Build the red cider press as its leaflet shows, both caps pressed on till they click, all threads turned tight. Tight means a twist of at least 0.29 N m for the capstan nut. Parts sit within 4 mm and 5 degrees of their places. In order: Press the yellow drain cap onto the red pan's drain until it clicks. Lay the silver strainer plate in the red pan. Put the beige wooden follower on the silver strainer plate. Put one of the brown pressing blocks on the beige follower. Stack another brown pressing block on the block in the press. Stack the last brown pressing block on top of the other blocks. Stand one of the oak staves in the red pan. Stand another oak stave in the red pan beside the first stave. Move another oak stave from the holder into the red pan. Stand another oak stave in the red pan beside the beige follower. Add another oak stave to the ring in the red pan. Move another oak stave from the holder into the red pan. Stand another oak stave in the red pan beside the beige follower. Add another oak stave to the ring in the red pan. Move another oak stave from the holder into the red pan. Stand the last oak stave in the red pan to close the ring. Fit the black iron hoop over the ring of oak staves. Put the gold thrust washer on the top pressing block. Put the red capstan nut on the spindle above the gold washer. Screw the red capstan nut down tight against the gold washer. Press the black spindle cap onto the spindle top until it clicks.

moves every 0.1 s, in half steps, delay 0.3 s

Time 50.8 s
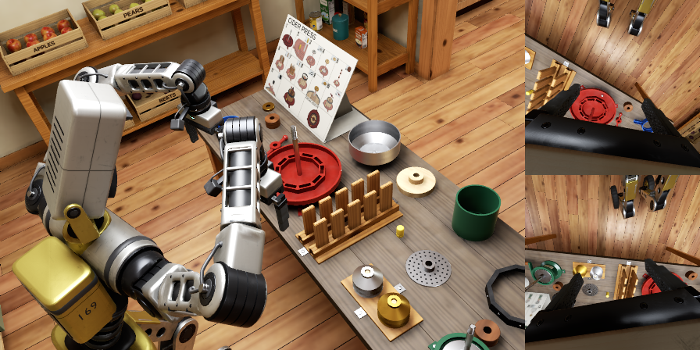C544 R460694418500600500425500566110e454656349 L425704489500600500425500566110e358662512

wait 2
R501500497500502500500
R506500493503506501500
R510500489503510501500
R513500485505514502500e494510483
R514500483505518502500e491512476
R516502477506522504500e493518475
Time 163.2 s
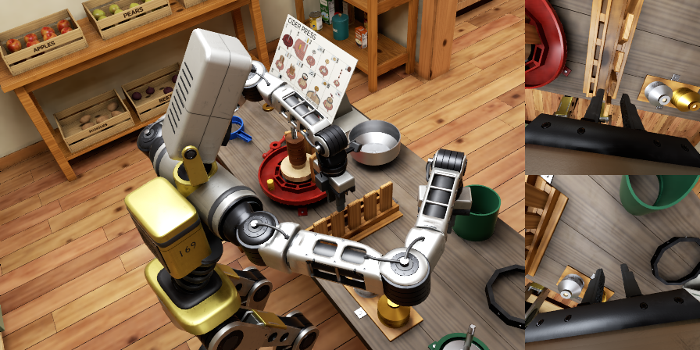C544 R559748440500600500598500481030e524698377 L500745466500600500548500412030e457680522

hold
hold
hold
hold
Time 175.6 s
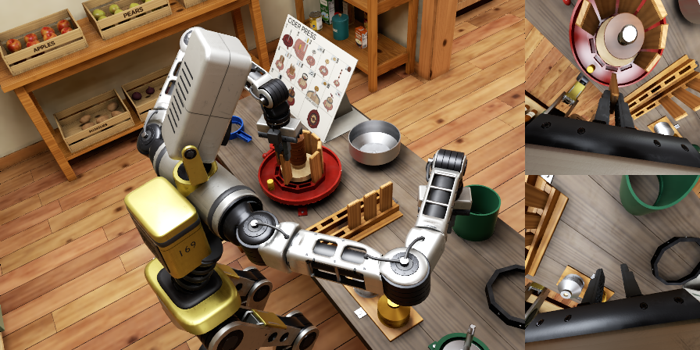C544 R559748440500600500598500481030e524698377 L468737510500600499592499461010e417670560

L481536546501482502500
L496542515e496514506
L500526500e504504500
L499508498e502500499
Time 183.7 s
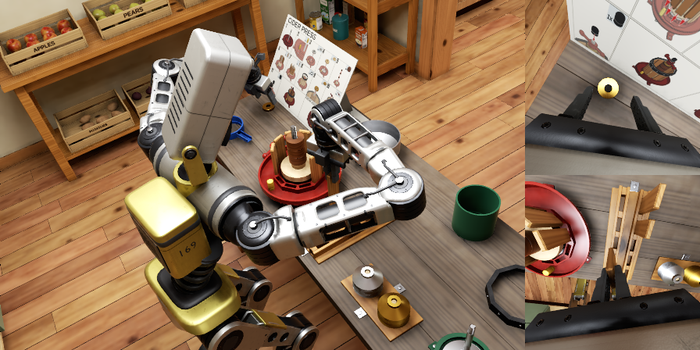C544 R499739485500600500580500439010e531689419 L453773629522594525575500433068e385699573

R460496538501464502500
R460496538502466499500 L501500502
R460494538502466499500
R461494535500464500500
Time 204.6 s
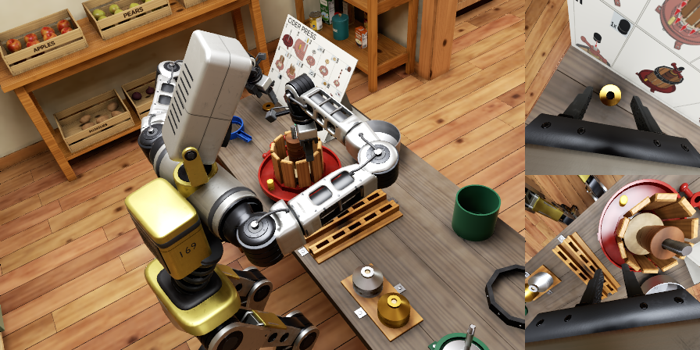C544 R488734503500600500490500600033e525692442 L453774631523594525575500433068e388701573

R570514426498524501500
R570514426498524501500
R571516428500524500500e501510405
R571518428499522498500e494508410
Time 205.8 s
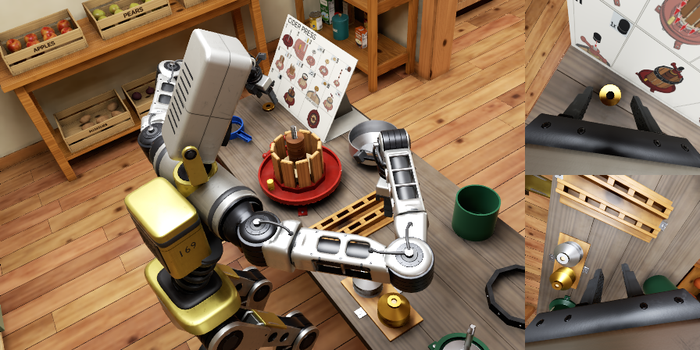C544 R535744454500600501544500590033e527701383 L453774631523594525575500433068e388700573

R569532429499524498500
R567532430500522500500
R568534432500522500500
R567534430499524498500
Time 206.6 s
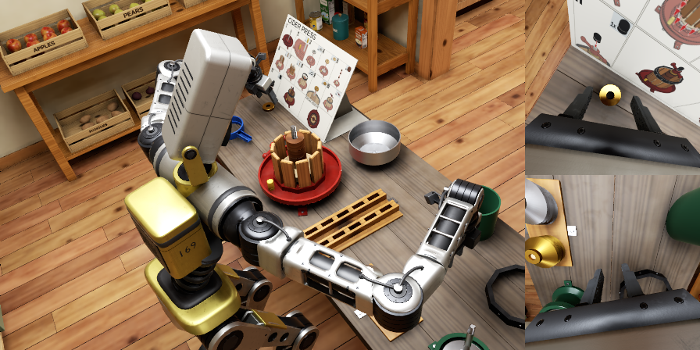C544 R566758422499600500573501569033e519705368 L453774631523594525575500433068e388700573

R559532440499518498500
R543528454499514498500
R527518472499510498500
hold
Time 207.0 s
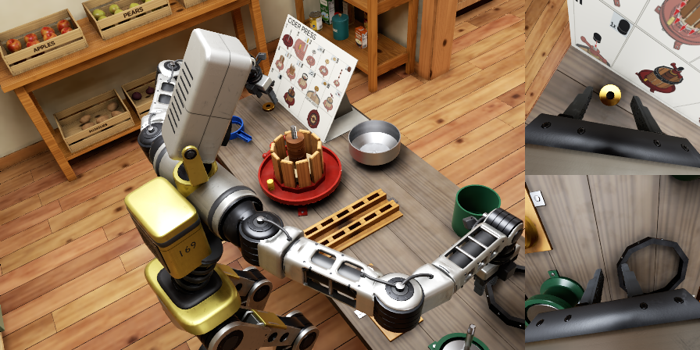C544 R580766407499600500584501555033e520706369 L453774631523594525575500433068e388700573

R503500501
hold
hold
R500500500
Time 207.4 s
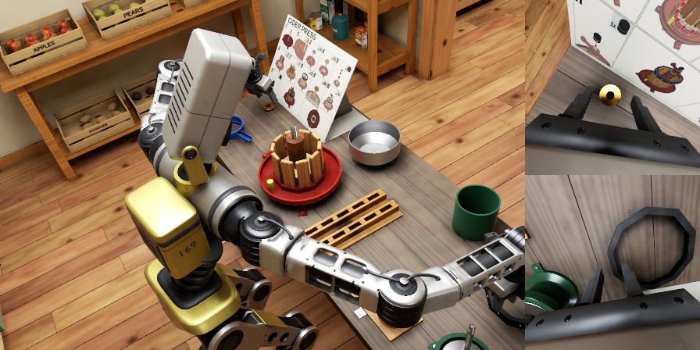C544 R587770400500600500588501548033e521707372 L453774631523594525575500433068e388700573

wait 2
R500522500502498499500
R502542499
R502548499
R500540500
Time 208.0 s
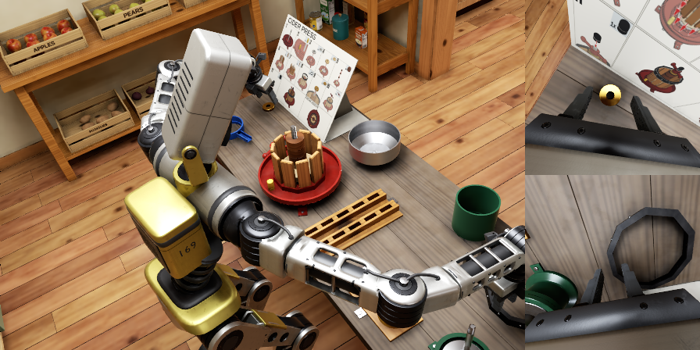C544 R587770400500600500587500549033e521707372 L453774631523594525575500433068e388700573

R500524500
hold
hold
R500498500500500500467
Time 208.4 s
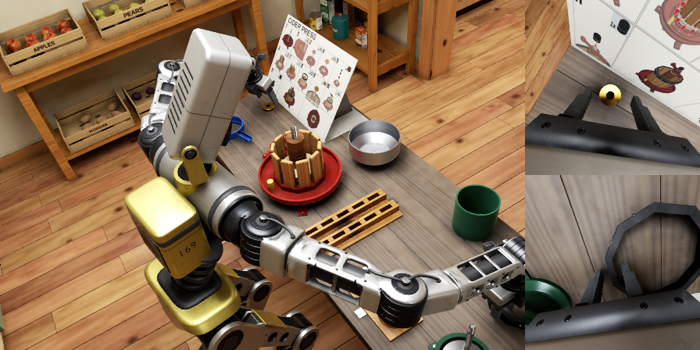C544 R587780400500600500587500549033e522710373 L453774631523594525575500433068e388700573

hold
hold
hold
hold
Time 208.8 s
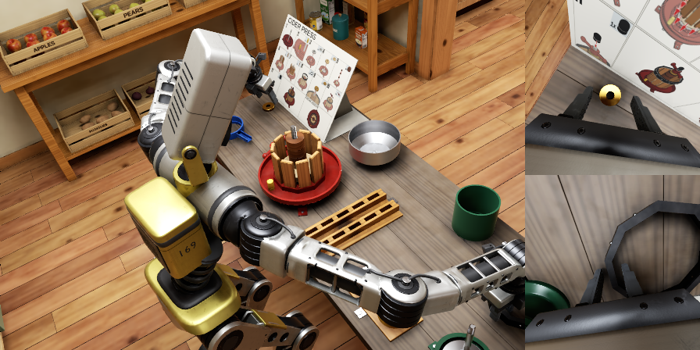C544 R587781400500600500587500549031e522710373 L453774631523594525575500433068e388700573

hold
R500472500
R496440502
R480420514
R460414523
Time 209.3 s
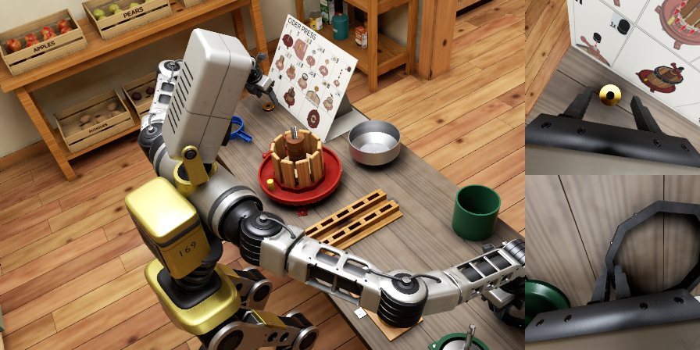C544 R587780400500600500587500550010e522710373 L453774631523594525575500433068e388700573

R439424535
R423440544
R417450549
R413452551503500501500
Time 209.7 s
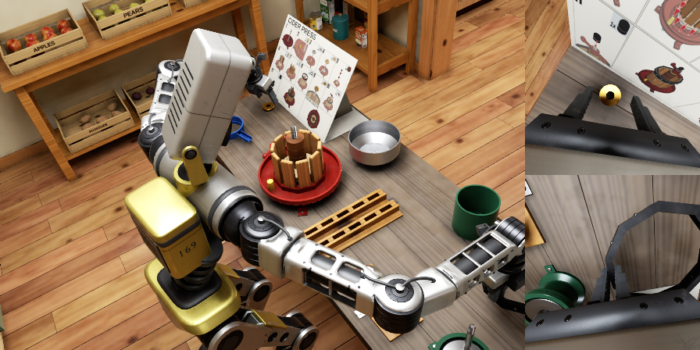C544 R581763403500600500587500549010e519706368 L453774631523594525575500433068e388700573

R414452552
R415454554
R416456556
R417458560
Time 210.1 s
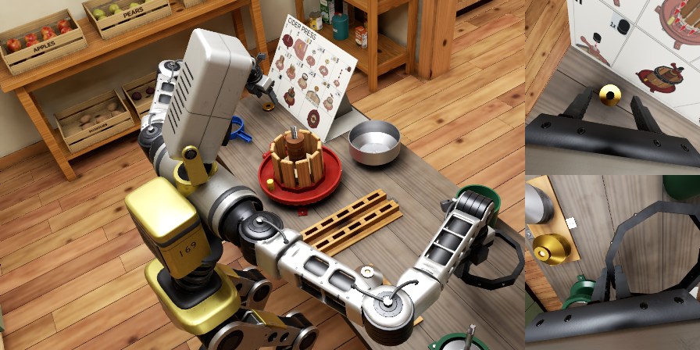C544 R562752414500600500587500549010e514704361 L453774631523594525575500433068e388700573

R418458562
R417458564e521488526
R418460566e527484536 Le501496497
R420462565e532484547
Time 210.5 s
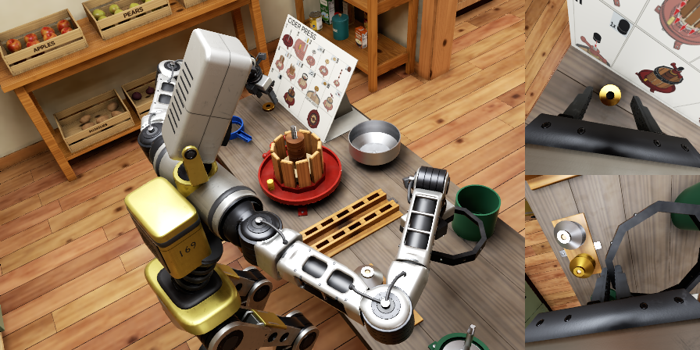C544 R544743426500600500587500549010e514702361 L453774631523594525575500433068e388700573

R421464567e536486556
R420464571e539478572
R423466572e538476579
R426468573500500500500e534468590
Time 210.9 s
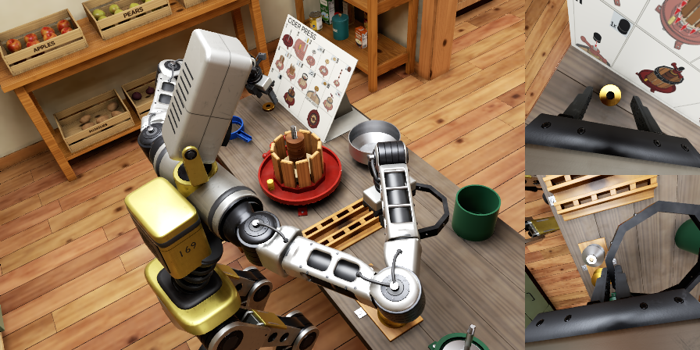C544 R526735440500600500587500549010e520700369 L453774631523594525575500433068e388700573

R427468575
R427470577
R427472577
R428474579
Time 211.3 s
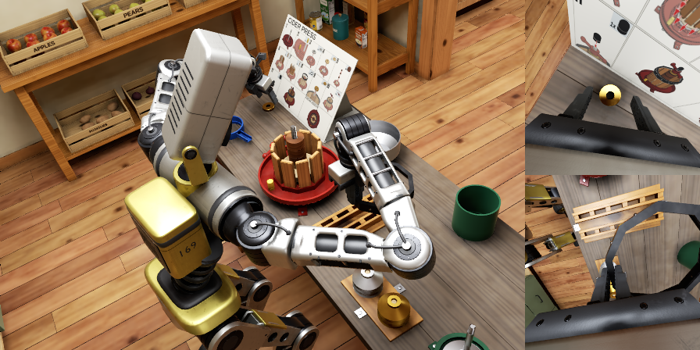C544 R509728456500600500587500549010e528694387 L453774631523594525575500433068e388700573

R432476582
R434478583
R434478583e471464601
R435480585e463464596
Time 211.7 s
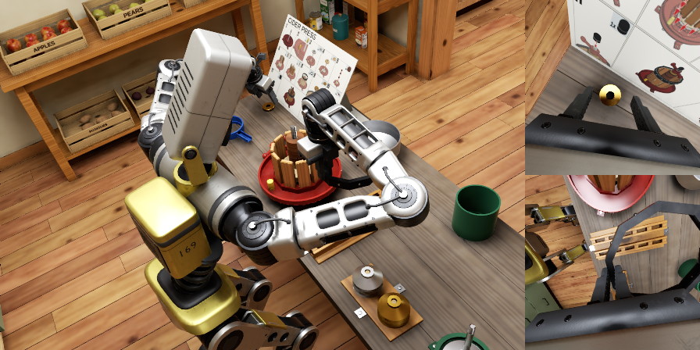C544 R493722473500600500587501549010e531687411 L453774631523594525575500433068e388700573

R439482587
R441484588504502498500
R442486590
R444492589
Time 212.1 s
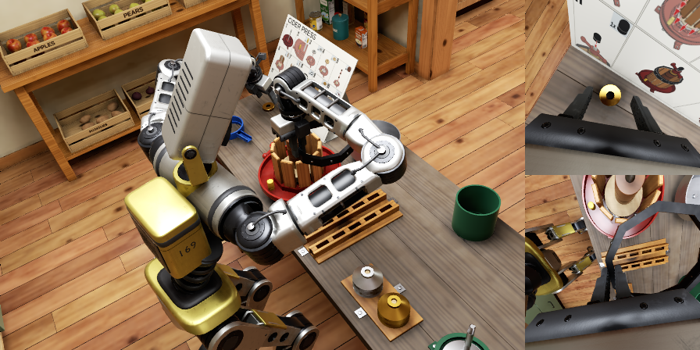C544 R479718492499600499587501549010e525679435 L453774631523594525575500433068e388700573

R450510582
R459534569
R479568540
R496592515
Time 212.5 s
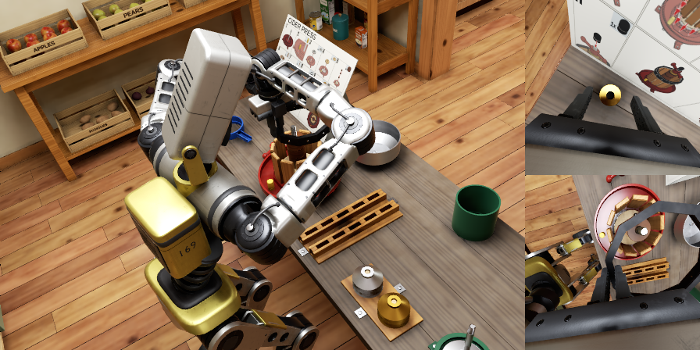C544 R465716512499600500588501548010e512676455 L453774631523594525575500433068e388700573

R504584500
R504560498
R502530499
R502508499
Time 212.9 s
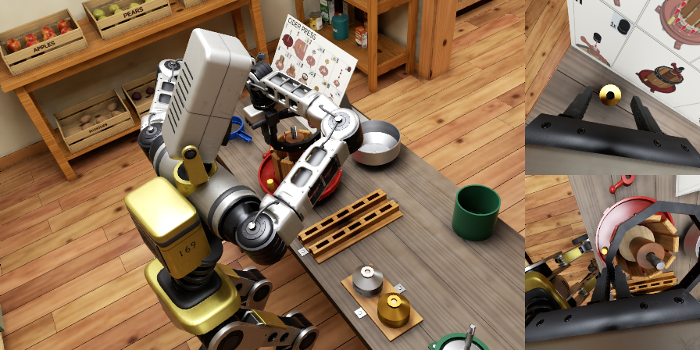C544 R461732519499600500588501548010e507682463 L453774631523594525575500433068e388700573

hold
hold
hold
R500498500501500497500
hold
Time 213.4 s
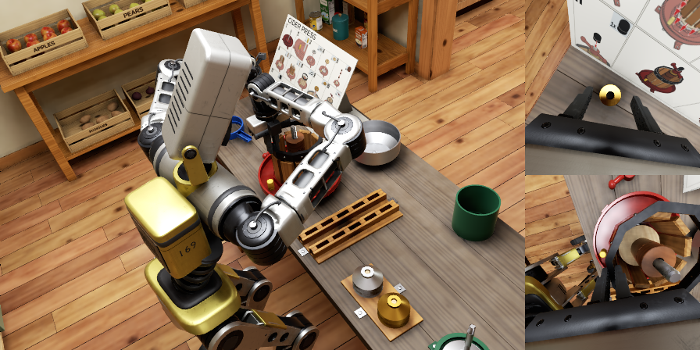C544 R461738519499600501588500548010e508686463 L453774631523594525575500433068e388700573

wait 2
R500504500
R500512500
R500516500
R500516500
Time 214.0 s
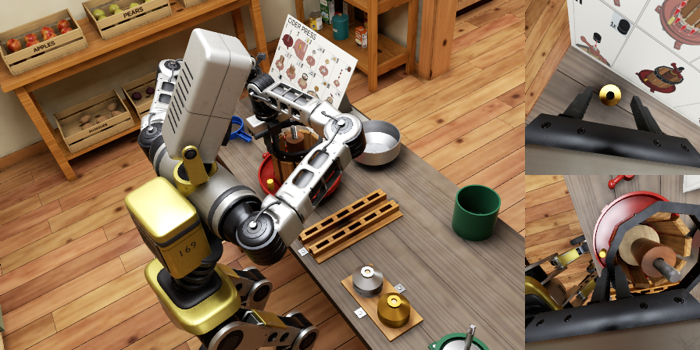C544 R461739519500600501588500548010e508686464 L453774631523594525575500433068e388700573

R500516500
R500514500
R500506500
hold
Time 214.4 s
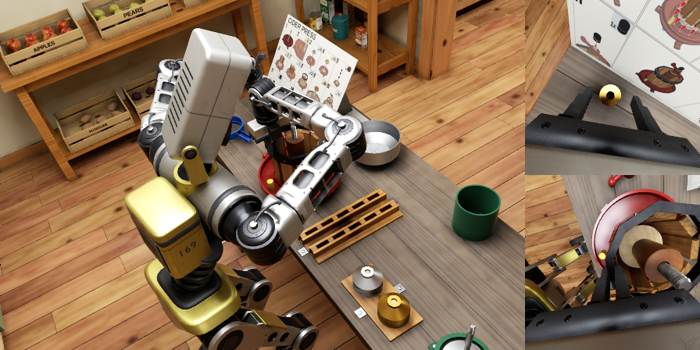C544 R461743519500600501588500548010e508688464 L453774631523594525575500433068e388700573

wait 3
R500500500500500500510
R500500500500500500507
hold
hold
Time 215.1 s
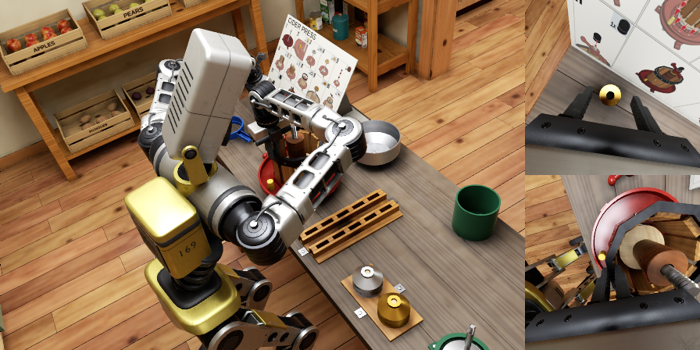C544 R461744519500600501588500548010e508689464 L453774631523594525575500433068e388700573

R500488500 L498510501
R501464497 L498528501
R503460477500500500540 L498538501
R506474440499500498540 L498538501
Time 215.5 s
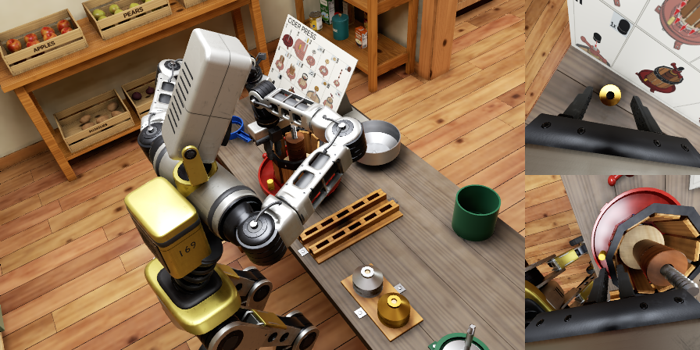C544 R461744519500600501588500548017e509689464 L453774631523594525575500433068e388700573

R511492414500500500528 L500528500500500500460
R519506406 L499512498500500500460
R527514409 L500502500502500499460
R534516412 L500500500500500500490
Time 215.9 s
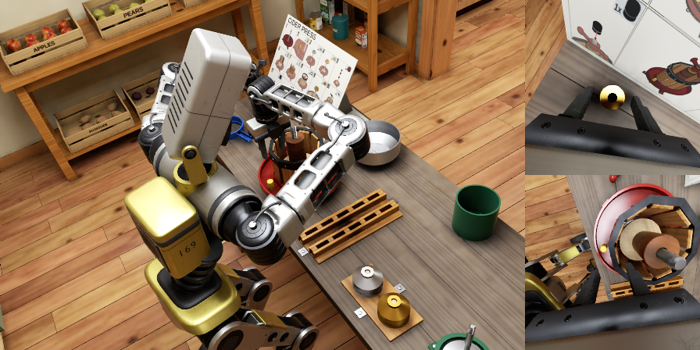C544 R462737513500600501588500548057e511685460 L453781632523594525575500433068e390703573

R546518418 L500500500500500500490
R557518423 L500500500500500500490
R568518432e536512400
R576518441
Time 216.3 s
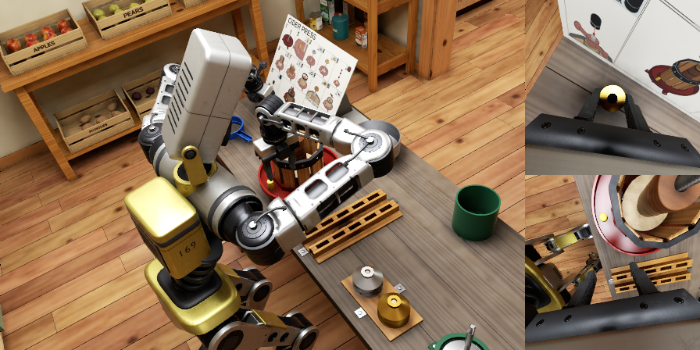C544 R467739493500600501588499548059e522686445 L453783631523594525575500433042e390704573

R581516452
R586516461
R590516470
R593514477
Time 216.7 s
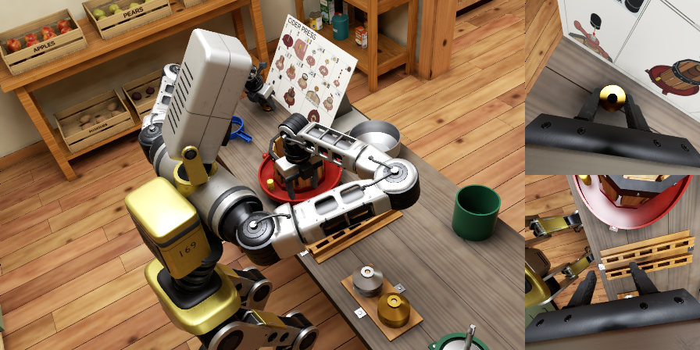C544 R482743477500600501588500548059e530690423 L453783631523594525575500433042e390704573

R583512484
R563508489
R540506495
hold
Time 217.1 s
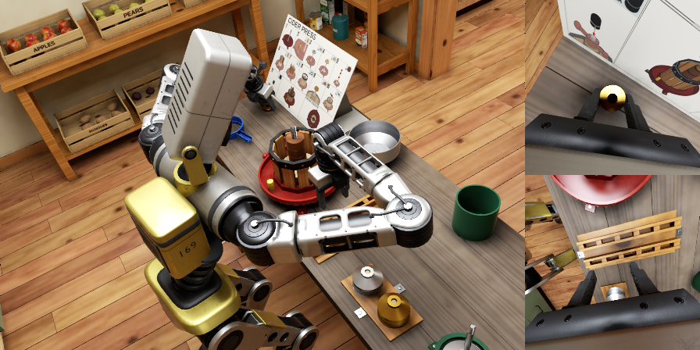C544 R502747470500600501588500548059e532695404 L453783631523594525575500433042e390704573

R503500501
hold
hold
hold
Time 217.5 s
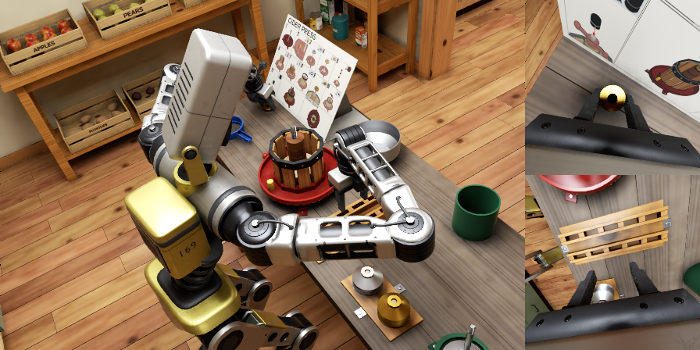C544 R511748469500600501588500548059e531697399 L453783631523594525575500433042e390704573

hold
R498500501
hold
R498500501
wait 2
L500472500
L501440497
L505418482
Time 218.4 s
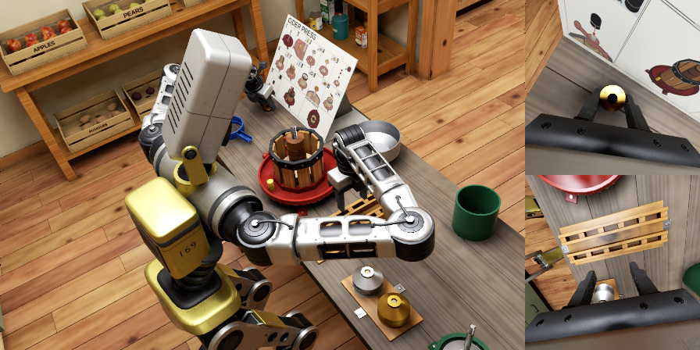C544 R511748469500600501588500548059e531697399 L453783631523594525575500433042e390704573

L509410463
L513416441
L516428425
L519438417
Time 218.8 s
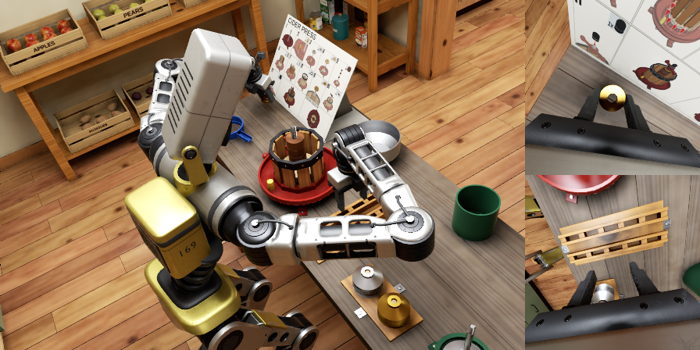C544 R511748469500600501588500548059e531697399 L453769629523594526575500433042e386699573

L522440413
L523440410
L523442410
L523446410e504470494
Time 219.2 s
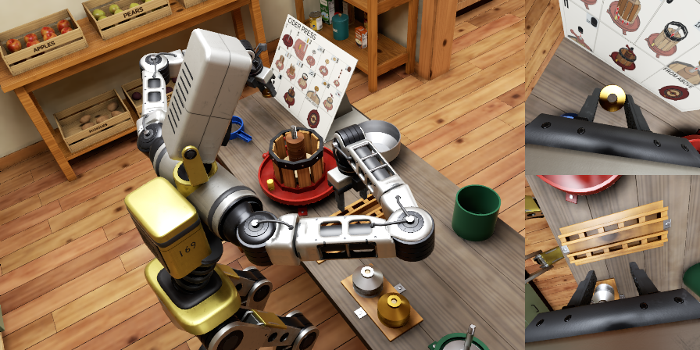C544 R511748469500600501588500548059e531697399 L457753612523594526575500433042e379692571

L524448408e513466494
L523450406
L523452406
R500500500 L524454403
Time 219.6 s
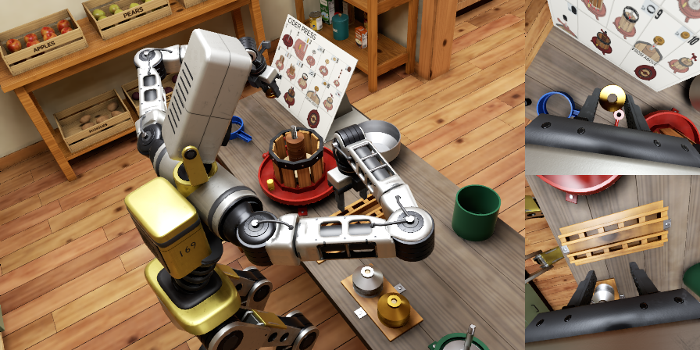C544 R511748469500600500588500548059e531697399 L462741592523594526575500433042e378686570

L524458403
L524462403e540456486
L523464401
L524466399
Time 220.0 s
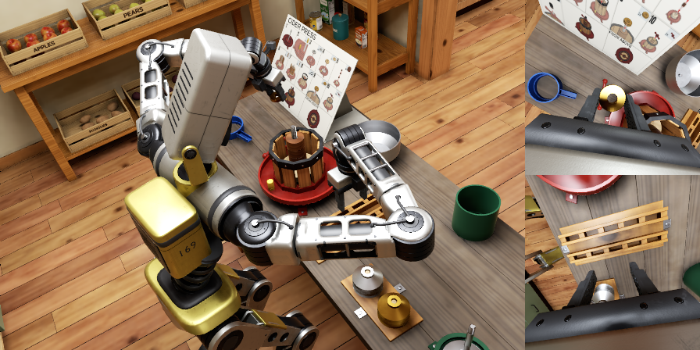C544 R511748469500600500588500548059e531697399 L467730571523594526575500433042e382680569

L524470399
L524476399
L524482403
L519502425e548472471
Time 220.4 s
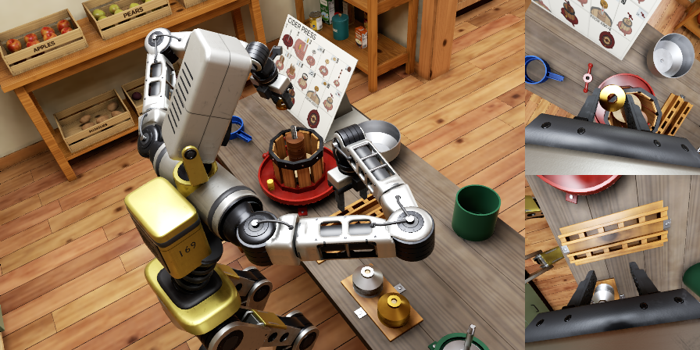C544 R511748469500600500588500548059e531697399 L472722549523594526575500434042e393670565

L512520453
L503516479
L502506495
L500500500
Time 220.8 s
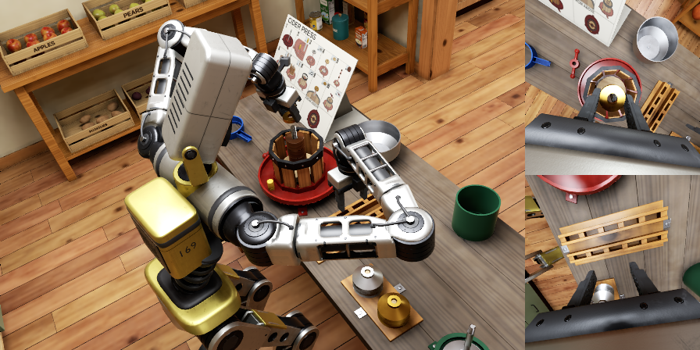C544 R511748469500600501588500548059e531697399 L477721530523594526575500434042e406662559

hold
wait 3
L500510500
L502520499
L503526501
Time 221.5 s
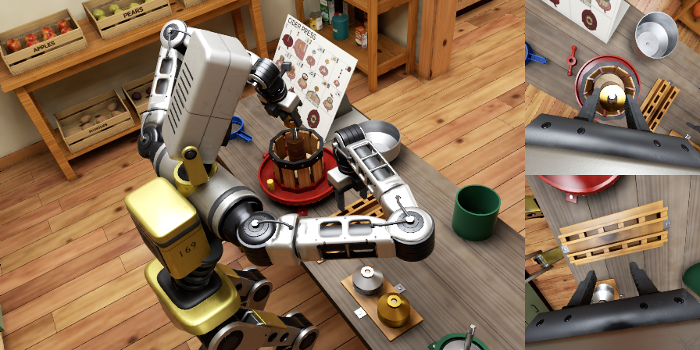C544 R511748469500600501588500548059e531697399 L477722529523594525575500433042e408662558

L500528500
L500534500
L500540500
L500534500
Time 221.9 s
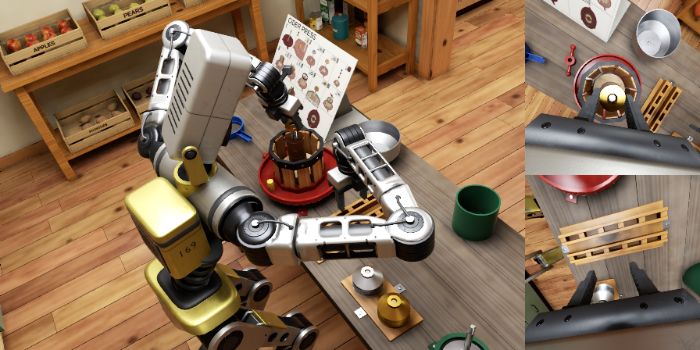C544 R511748469500600501588500548059e531697399 L478726529523594525575500433042e409664559

L500524500
L500512500
hold
hold
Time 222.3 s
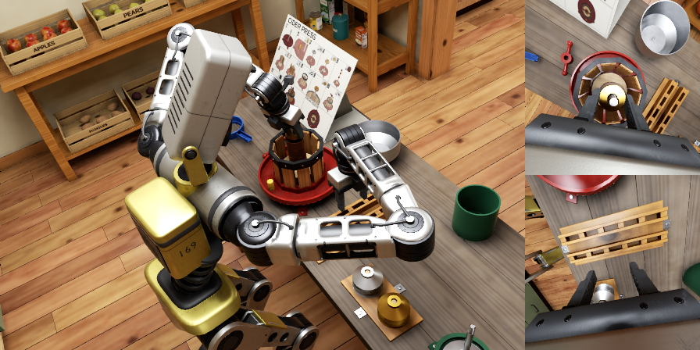C544 R511748469500600501588500548059e531697399 L478734529523594525575500433042e411667560

hold
hold
L500502500500500500520
hold
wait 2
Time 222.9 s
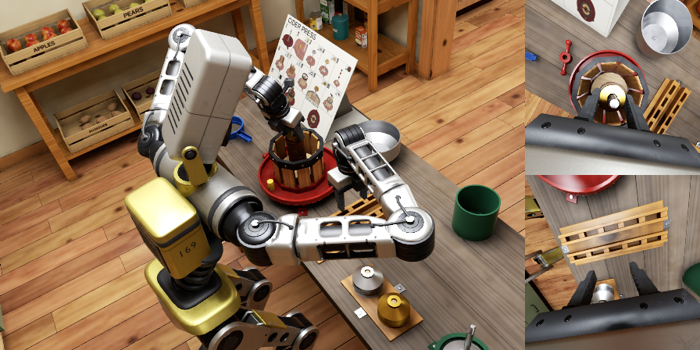C544 R511748469500600501588500548059e531697399 L478736529523594525575500433042e411667560

L501486502
L502460505
L509454529496500502500
L519472566493500508497e479508512
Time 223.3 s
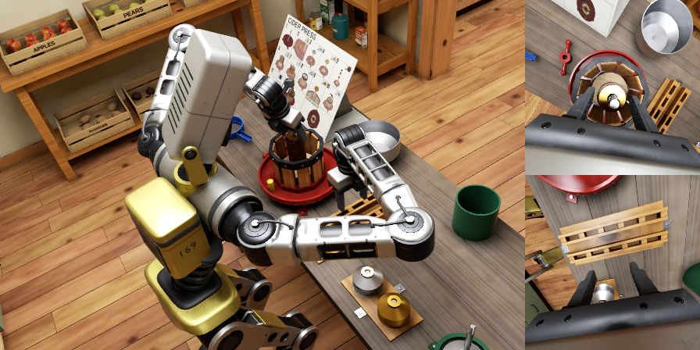C544 R511748469500600501588500548059e531697399 L478736529523594525575500433062e411667560

L519498590488498512500e482522519
L509520597486498513500e482534524
L491536592485500511500e476540524
L474550582487500510500
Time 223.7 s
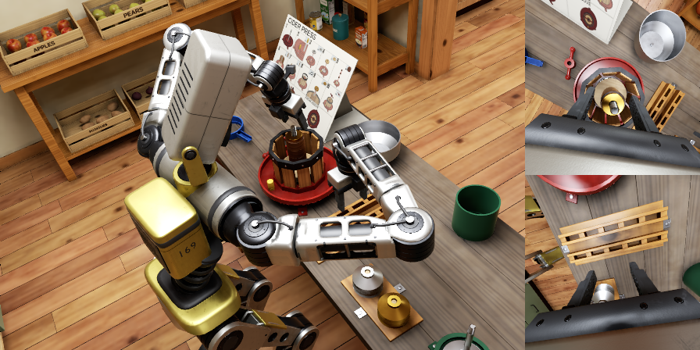C544 R511748469500600501588500548059e531697399 L480728536520595522575500433059e408667561

L460560571490500511500
L450568558490500511500
L440572547489500509500
L435574541491500509500
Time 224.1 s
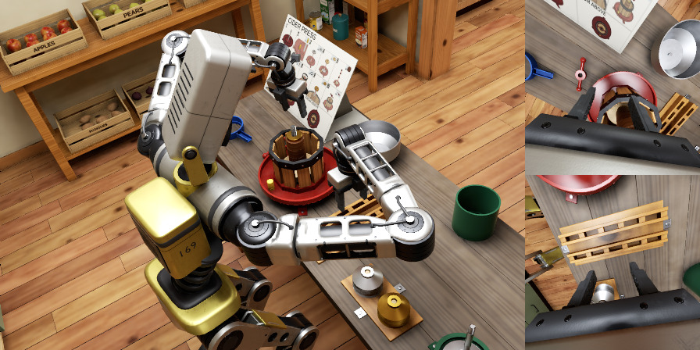C544 R511748469500600501588500548059e531697399 L478736556511599512575499434059e402675566

L440578532493500508500
L453586522494500505500
L466584513497500503500e487528506
L483568506e503516503
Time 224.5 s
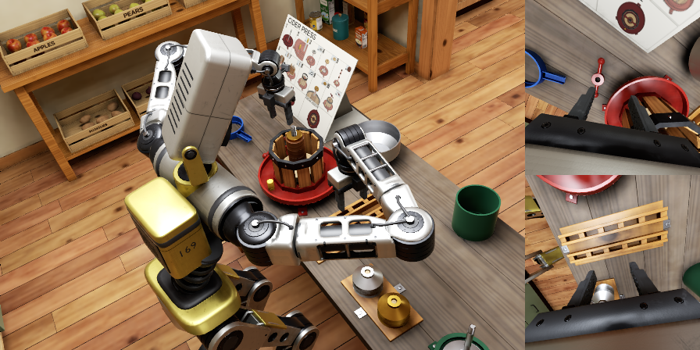C544 R511748469500600501588500548059e531697399 L465752568503600503575500434059e393685571

L495542502500500500500e505512502
L500518500
hold
hold
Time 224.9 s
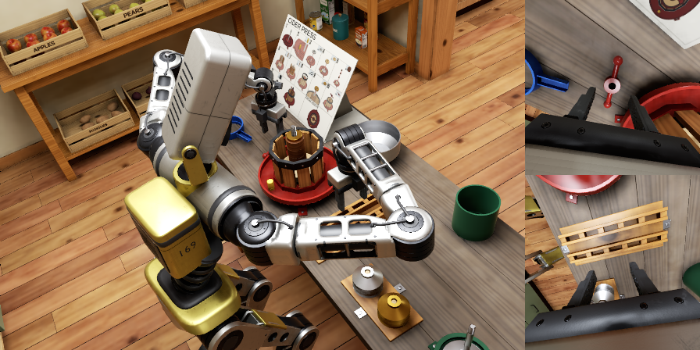C544 R511748469500600501588500548059e531697399 L458769571500600500575500434059e389691572

L500500500
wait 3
L500522500
L500546500498498501500
L500552500
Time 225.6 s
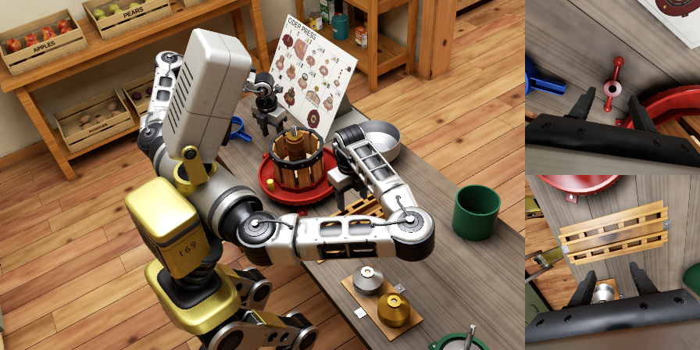C544 R511748469500600501588500548059e531697399 L458771571500600500575500434059e389692572

L500546500
L500526500
L500508500
hold
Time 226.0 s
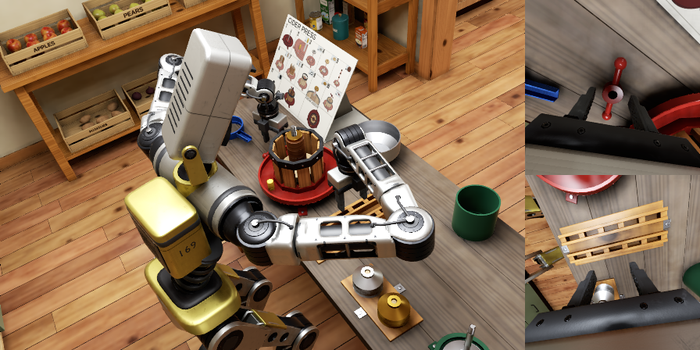C544 R511748469500600501588500548059e531697399 L458779571500600499576500435059e392695573

L500500500500500500460
L500500500500500500460
L500500500500500500460
L500500500500500500490
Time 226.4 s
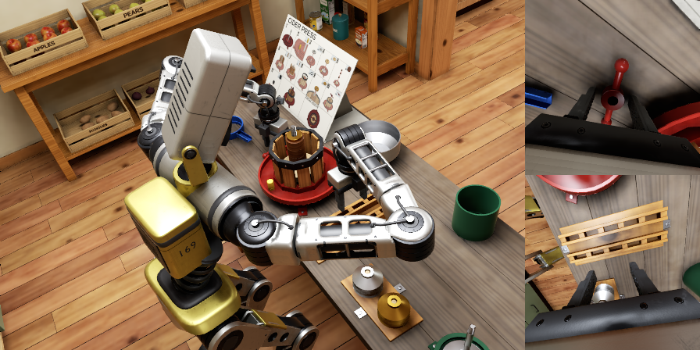C544 R511748469500600501588500548059e531697399 L458783571500600499576500435059e392697573

L500500500500500500490
L500500500500500500490
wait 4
L500474500
L502446499
L504420498
L502406495
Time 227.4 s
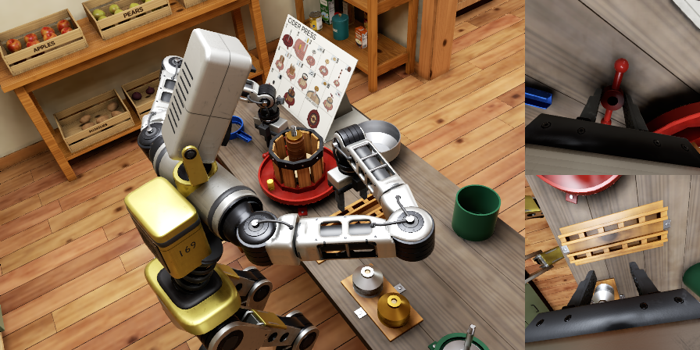C544 R511748469500600501588500548059e531697399 L457782571500600499576500435038e392697573

L507402486e492458493
L513406474
L519410460
L521416451
